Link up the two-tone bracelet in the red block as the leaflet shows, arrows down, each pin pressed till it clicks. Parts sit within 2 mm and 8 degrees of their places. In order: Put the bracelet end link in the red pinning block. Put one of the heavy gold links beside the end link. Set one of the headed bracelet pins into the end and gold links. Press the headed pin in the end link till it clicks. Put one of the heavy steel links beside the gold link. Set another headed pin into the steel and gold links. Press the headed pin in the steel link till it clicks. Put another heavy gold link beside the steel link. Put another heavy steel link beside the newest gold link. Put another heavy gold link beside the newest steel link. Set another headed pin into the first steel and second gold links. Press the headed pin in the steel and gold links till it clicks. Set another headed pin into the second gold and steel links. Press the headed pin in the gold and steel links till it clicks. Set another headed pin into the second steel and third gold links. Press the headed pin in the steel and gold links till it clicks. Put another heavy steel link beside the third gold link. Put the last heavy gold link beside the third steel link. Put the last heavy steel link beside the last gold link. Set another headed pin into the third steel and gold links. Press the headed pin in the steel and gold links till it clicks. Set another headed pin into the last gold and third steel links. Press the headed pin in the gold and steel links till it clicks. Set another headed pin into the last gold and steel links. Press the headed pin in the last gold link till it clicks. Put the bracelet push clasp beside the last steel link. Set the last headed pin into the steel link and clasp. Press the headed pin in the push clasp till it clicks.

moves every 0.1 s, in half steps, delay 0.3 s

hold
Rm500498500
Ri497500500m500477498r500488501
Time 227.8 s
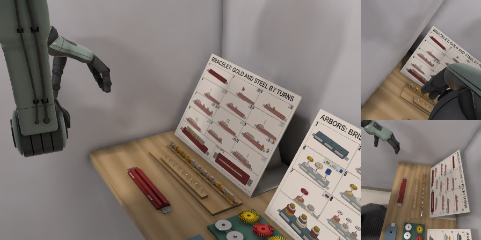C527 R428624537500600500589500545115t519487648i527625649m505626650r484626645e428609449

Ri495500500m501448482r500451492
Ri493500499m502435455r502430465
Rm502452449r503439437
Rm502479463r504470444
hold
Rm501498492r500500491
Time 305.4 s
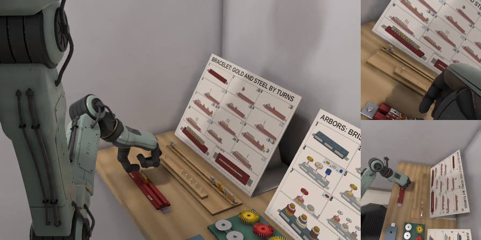C527 R470680521506600503592493539003t522541629i524572631m508553589r487549579e439652421

R503510503
R502514499
R499514498
R500514500
R500516500t500498502
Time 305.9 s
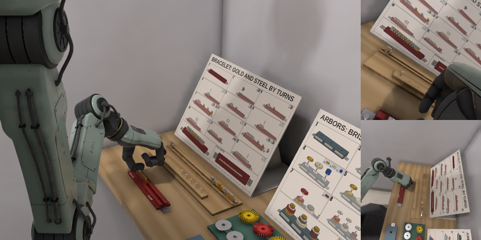C527 R473681523507600503592493539002t522541628i524572631m508553589r487549579e439652423

R500518500
R500520500t500496503
R502518499
R500512500t500496504
Rt501496504
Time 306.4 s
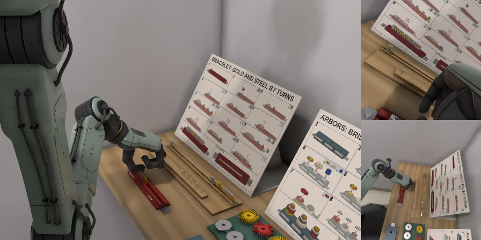C527 R473683523507600503592493539000t522543627i524572631m508553589r487549579e439652423

hold
Rt501495504
R502506499t501495504
R510488499
R525468499t501495504
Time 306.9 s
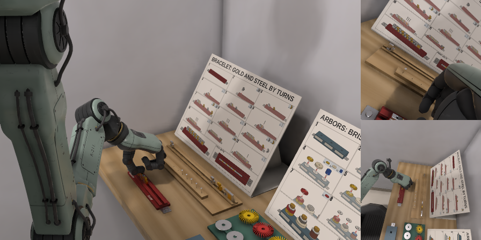C527 R473684523507600503592493539001t522542627i524572631m508553589r487549579e439652422

R554462501t500499501
R582470502500498500500t500502498
R594478503t499503497
R588484503
R563498501499498498500
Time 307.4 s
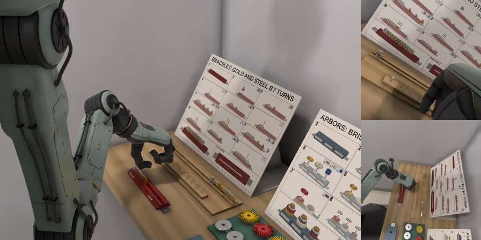C527 R481678523506600503592493539006t523537632i524572631m508553589r487549579e440652425

R539510499t500501500
R518510499t500501500
hold
hold
hold
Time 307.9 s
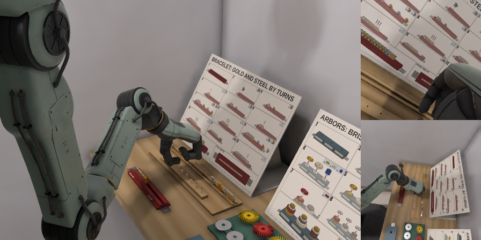C527 R499677523506600502591494541004t522540629i524572631m508553589r487549579e443651429

R496518501
R496534501
R498536501
R498526501
R498514501
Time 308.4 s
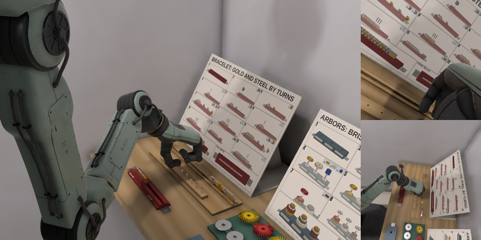C527 R499679523506600502591493541003t522540629i524572631m508553589r487549579e443651428

R500504500
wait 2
Rt500503500i500496500
Rt500505500i500495500
Ri500495500
Rt500504500i501494500
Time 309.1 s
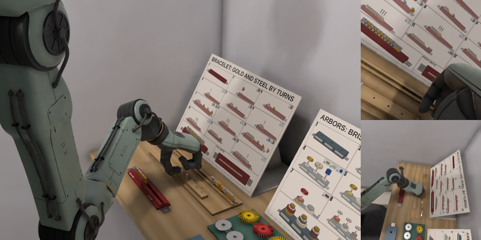C527 R498684523507600503591493541003t522540629i524572631m508553589r487549579e442651427

Rt500504500i501494500
hold
R498486501t500501499i500499499
R496462499t500502498i500497497
R474452495t501503497i501496497m500500497r500500497
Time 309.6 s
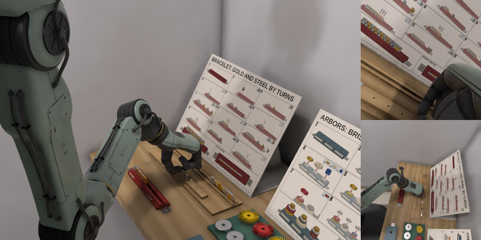C527 R498684523507600503591493541000t522546629i525565631m508553589r487549579e442651427

R434462487500502500500m500500496
R407474480r500500496
R400480478500502500500t500503499m500500496r500500497
R414488482i500497499r500501497
R436498487499502502500
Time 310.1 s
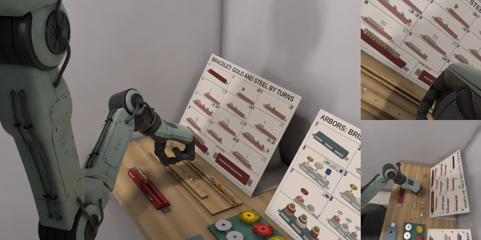C527 R492676522507600503591493540000t522547628i526563630m508553587r487549577e441651426

R460502492
R483502499
hold
R500500500
hold
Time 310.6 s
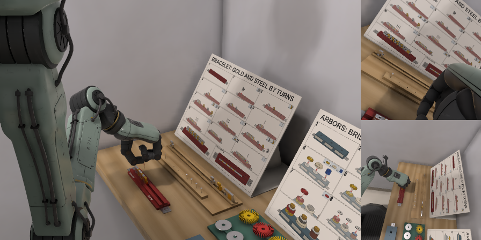C527 R472673518507600503592492538000t522547629i525563631m508553583r487550573e439652421

R502506499
R502516499504500499500
R499520498506500498500
R499518498
R500514500
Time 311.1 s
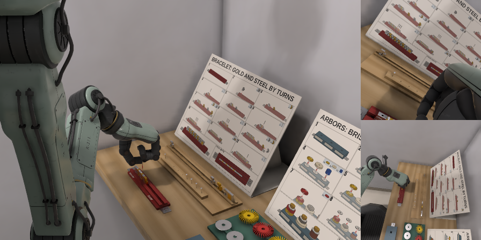C527 R471673518507600503592493539000t522547629i525563631m508553583r487550573e439652421

R500510500
R500506500
R500506500
hold
hold
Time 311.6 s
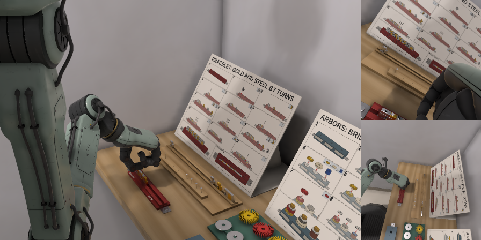C527 R471678518507600505592491538000t522547629i525563631m508553583r487550573e439652418

hold
R500502500
R500506500
R502508499
R501508498
R499510498
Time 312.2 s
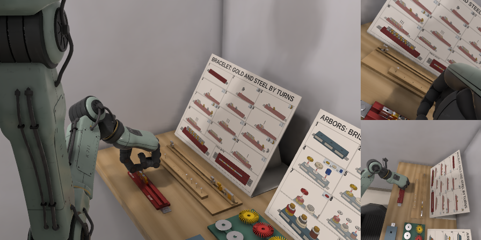C527 R471679518507600505592491538000t522547629i525563631m508553583r487550573e439652418

R500510500
R500508500
hold
hold
hold
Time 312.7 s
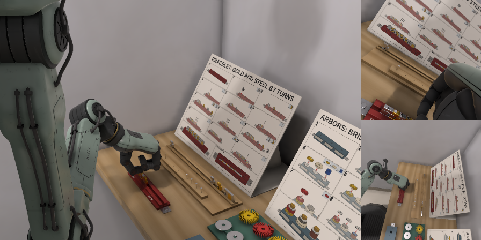C527 R471681518507600505592491538000t522547628i525563631m508553583r487550573e439652417

hold
Rt500501500i500499500
Rt500499500i500501500
hold
Rt500498500i500502500
Rt500498500
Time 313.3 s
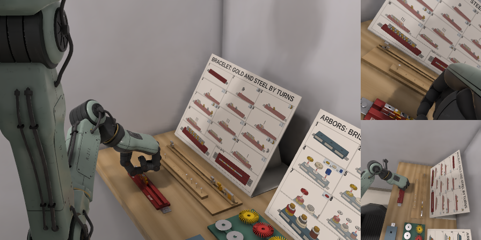C527 R471681518507600505592491538000t522547628i525563631m508553583r487550573e439652417

Rt500496500i499504500m500500501r500500501
R500500500t500494500i499507500m500500503r500499503
Rt500496500i499507500m500499504r500499505
Rm500499504
Rm500500503r500500503
Rm500501502
Rm500501502r500500501
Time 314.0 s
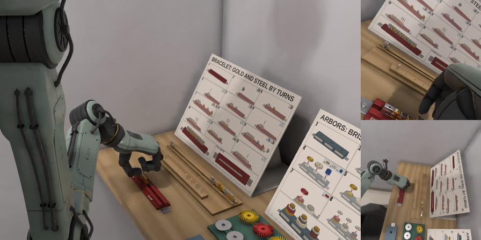C527 R471681518507600505592491538003t522540629i524571631m508552586r487549577e439652417

R501492502498500501500
R503486503494500502500
R510488507
R518496512
R515502510
R508506506
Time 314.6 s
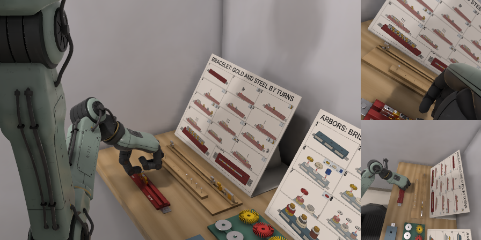C527 R471680518507600503592492539004t522540629i524573631m508553589r487549579e439652419

R502512501
R500514500
R499514498
R500514500
R500516500t500499502
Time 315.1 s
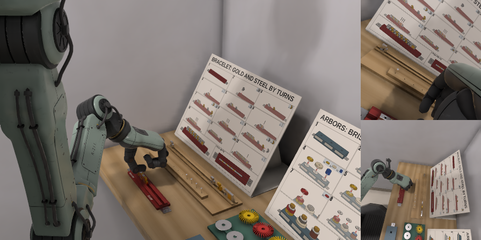C527 R474681520506600503592493539003t522540628i524573631m508553589r487549579e439652421

R500518500t500498503
R499520498
R500520500t500496504
R500512500
hold
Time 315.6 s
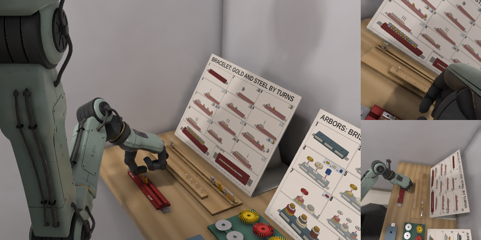C527 R474682520506600503592493539001t522543626i524573631m508553589r487549579e439652420

Rt501495504
hold
Rt501494505
hold
R504504499
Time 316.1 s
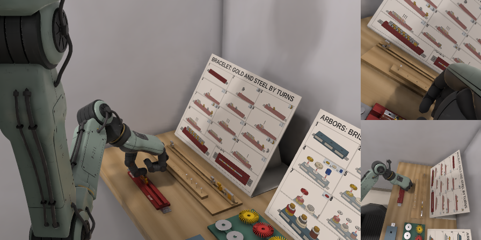C527 R474684520506600503592493539001t522543627i524573631m508553589r487549579e439652420

R514484498t500494504
R532466495
R565464494500498500500t500500499
R589472492t500504497
R597478492
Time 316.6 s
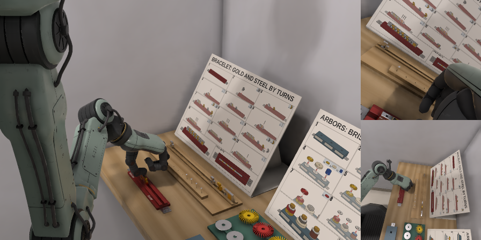C527 R475683520506600503592493539004t523539630i524573631m508553589r487549579e439652421

R590486494501498498500
R563502495
R536512496
R516510498
hold
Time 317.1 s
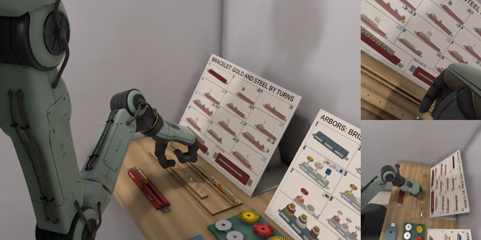C527 R497675518505600503591494540004t523540629i524573631m508553589r487549579e442651425

hold
R499516502
R497532503
R496534501
R498528499
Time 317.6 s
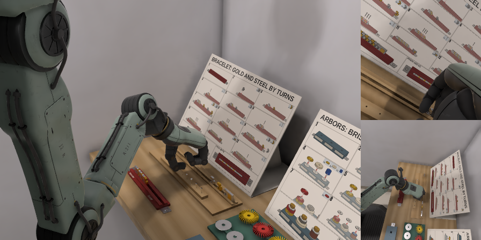C527 R502677517506600503591493540004t523540629i524573631m508553589r487549579e442651424

R499516498
hold
hold
Ri500498500
Rt499504500i500495500
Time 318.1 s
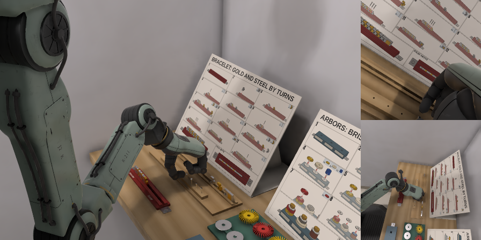C527 R502684518506600503591493540004t523540629i524573631m508553590r487549579e441652422

hold
Rt500504500i501495500
Rt500504500i501495500
Ri500495500
R500496500t500504500i500496500
R500480500t500505499
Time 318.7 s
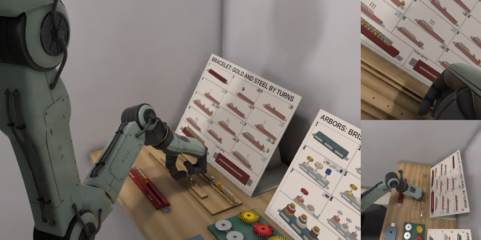C527 R502684518507600503591493540000t522544629i525567631m508553589r487549579e441652422

R494464502t501502498i501497498m500500499
R468460498t501503497i501495497m500500497r500500498
R440466494m500500496r500500496
R423476492498502501500t501504498m500500496
R417484492m500500496r500500497
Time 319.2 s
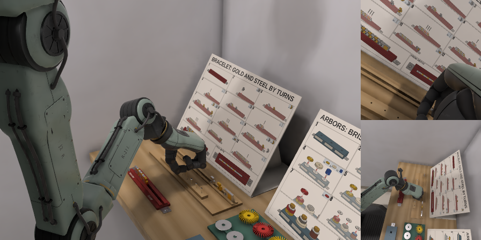C527 R501679518507600504591492540000t522547629i525564631m508553589r487549579e442652423

R421488493r500501498
R428490493
R442496493499502502500
R460502497
R479504500
